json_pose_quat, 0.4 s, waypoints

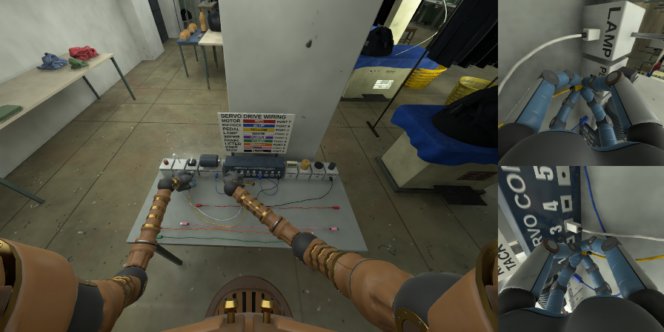R 765 91 58, 70 2 -71, -49 74 -46, 9, tips 0 -12 175, 16 -6 177, -5 16 177, -10 0 174. L 778 394 54, 69 -7 -72, 54 71 46, 13, tips 0 15 174, 17 5 176, -4 -18 176, -12 0 173. Base. Head 0 50. Camera 114 3 973, 64 0 -77, 0 -100 0
{"right": {"position": [0.765, 0.091, 0.058], "rotation": [0.357, -0.337, 0.862, -0.129], "gripper": 0.009, "thumb": [0.000, -0.012, 0.175], "index": [0.016, -0.006, 0.177], "middle": [-0.005, 0.016, 0.177], "ring": [-0.010, 0.000, 0.174]}, "left": {"position": [0.778, 0.394, 0.054], "rotation": [0.359, 0.366, 0.851, 0.115], "gripper": 0.013, "thumb": [0.000, 0.015, 0.174], "index": [0.017, 0.005, 0.176], "middle": [-0.004, -0.018, 0.176], "ring": [-0.012, 0.000, 0.173]}, "base": [0.000, 0.000, 0.000], "head": [-0.001, 0.872]}

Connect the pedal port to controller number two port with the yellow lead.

{"right": {"position": [0.781, 0.090, 0.055], "rotation": [0.357, -0.340, 0.861, -0.128], "gripper": 0.000, "thumb": [0.000, -0.009, 0.173], "index": [0.006, 0.000, 0.172], "middle": [0.000, 0.004, 0.170], "ring": [-0.005, 0.000, 0.171]}, "left": {"position": [0.794, 0.393, 0.052], "rotation": [0.360, 0.366, 0.850, 0.116], "gripper": 0.000, "thumb": [0.000, 0.015, 0.173], "index": [0.009, 0.000, 0.171], "middle": [0.000, -0.009, 0.171], "ring": [-0.009, 0.000, 0.171]}}
